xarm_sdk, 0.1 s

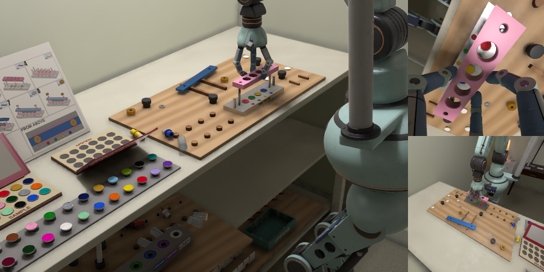R 367 -18 107, -5 0 -100, 100 3 -5, 41, tips 0 -39 147, 20 13 145, -20 12 144. Base. Camera -527 1275 779, 56 -66 -50, -77 -64 -1
arm.set_servo_cartesian([367.2, -17.6, 107.2, -177.0, -0.4, 91.7])
arm.set_gripper_position(245)
arm.move_thumb(0.0, -39.0, 146.9)
arm.move_index(19.7, 12.7, 145.0)
arm.move_middle(-19.6, 11.8, 144.4)
base.move(0.0, 0.0, 0.0)

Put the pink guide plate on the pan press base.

arm.set_servo_cartesian([370.8, -18.1, 105.2, -177.4, 0.0, 91.2])
arm.set_gripper_position(152)
arm.move_thumb(0.0, -17.5, 140.1)
arm.move_index(15.9, -2.3, 140.2)
arm.move_middle(-18.8, -0.5, 141.3)
